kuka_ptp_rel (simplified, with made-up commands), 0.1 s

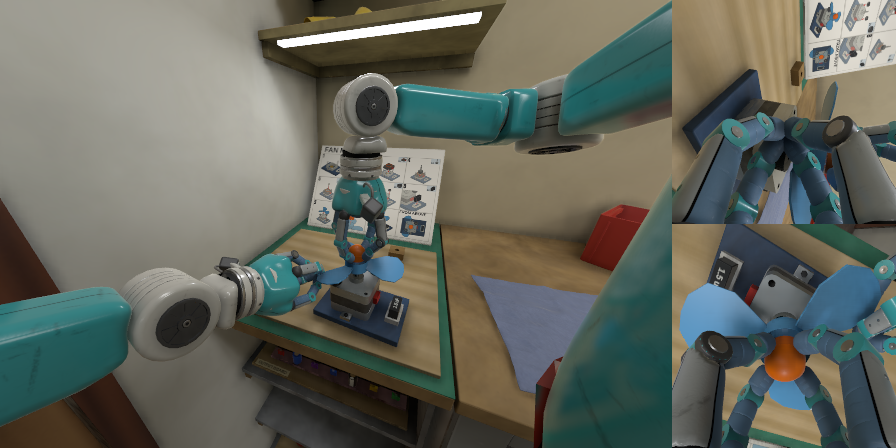R joints 37 67 -43 125 73 -94 54, 353 -316 1035, 0 -1 -100, 100 8 0, 23, tips 0 -17 122, 18 0 123, 0 19 122, -18 0 123. L joints 62 0 -85 64 71 -4 -143, 398 -257 993, 15 -92 -36, 74 -14 65, 3, tips 0 8 122, 7 0 122, 0 -8 123, -7 0 122. Torso joints 602. Base. Head -44 24. Camera 142 -64 1231, 66 -63 -41, -69 -72 0

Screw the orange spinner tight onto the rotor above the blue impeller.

R: PTP_REL {A1 -0.66, A2 -0.91, A3 1.05, A4 -0.05, A5 -0.61, A6 -1.28, A7 12.56}
R: GRIP(8.8)
L: GRIP(0.0)
